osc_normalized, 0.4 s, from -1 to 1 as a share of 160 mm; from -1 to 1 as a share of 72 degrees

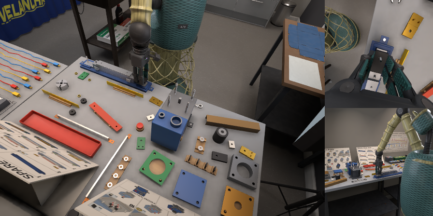R 544 -291 59, 0 0 -100, 82 -57 0, 31. Base. Camera 1212 -364 668, -60 18 -78, 19 98 8

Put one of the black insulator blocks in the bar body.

[0.004, 0.003, -0.065, 0.000, 0.000, 0.000, 0.61, 0.000, 0.000, 0.000]
